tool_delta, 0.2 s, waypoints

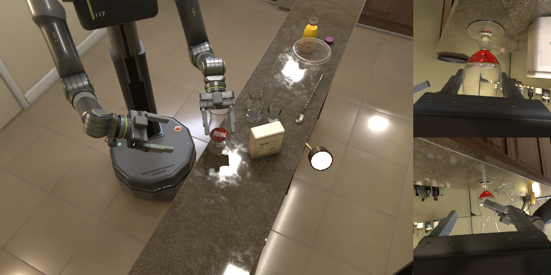R -140 866 655, 87 47 16, -18 0 98, 104. L 22 905 699, 8 47 -88, 100 0 9, 73. Camera 2038, -2 80 60, 100 2 0

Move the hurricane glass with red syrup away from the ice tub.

R500501500501501501500 L506499510500499500496
